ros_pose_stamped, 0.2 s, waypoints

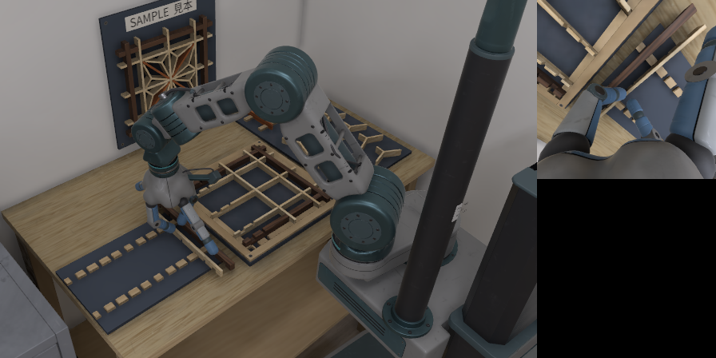R 426 352 854, 1 -10 -99, -11 99 -10, 8, tips 0 -14 158, 129 0 133, 0 14 157, -129 0 133. Base. Camera -408 785 1759, 59 -49 -64, -60 -80 5
pose: {position: {x: 0.4260, y: 0.3520, z: 0.8542}, orientation: {x: -0.055, y: 0.997, z: -0.051, w: 0.003}}
gripper: {position: 0.0083}
thumb: {thumb_x: 0.0000, thumb_y: -0.0137, thumb_z: 0.1578}
index: {index_x: 0.1289, index_y: 0.0000, index_z: 0.1332}
middle: {middle_x: 0.0000, middle_y: 0.0135, middle_z: 0.1575}
ring: {ring_x: -0.1289, ring_y: 0.0000, ring_z: 0.1332}
base: {forward: 0.0000, left: 0.0000, turn_left: 0.000}

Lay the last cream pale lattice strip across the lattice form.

pose: {position: {x: 0.4262, y: 0.3515, z: 0.8547}, orientation: {x: -0.056, y: 0.997, z: -0.049, w: 0.003}}
gripper: {position: 0.0081}
thumb: {thumb_x: 0.0000, thumb_y: -0.0135, thumb_z: 0.1579}
index: {index_x: 0.1284, index_y: 0.0000, index_z: 0.1337}
middle: {middle_x: 0.0000, middle_y: 0.0145, middle_z: 0.1584}
ring: {ring_x: -0.1284, ring_y: 0.0000, ring_z: 0.1337}
base: {forward: 0.0001, left: 0.0000, turn_left: 0.000}
